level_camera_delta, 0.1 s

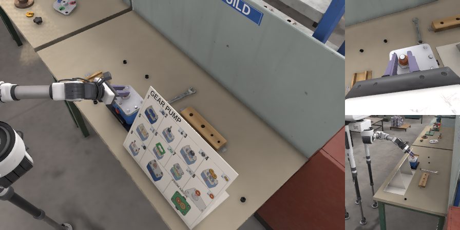R -169 875 720, 65 57 50, 62 -2 -78, 26. Base. Camera 998, 3 82 57, 100 -3 0

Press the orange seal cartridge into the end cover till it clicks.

R500500500500500500492 B500500500
